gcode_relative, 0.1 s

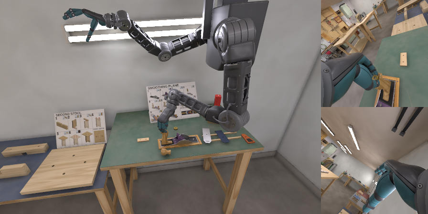R 720 126 699, 75 34 -57, 52 24 82, 96, tips 15 -12 123, 21 106 124, 4 106 125, -13 107 122. L 335 125 124, -1 0 -100, -62 -78 1, 14, tips 15 -32 124, 21 -61 125, 4 -61 125, -12 -56 122. Base. Camera 254 862 680, 11 -87 -47, -99 -10 -5

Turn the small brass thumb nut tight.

T2 G91 G1 X0.0 Y0.0 Z0.0 A0.0 B0.0 C-2.5 S0.5
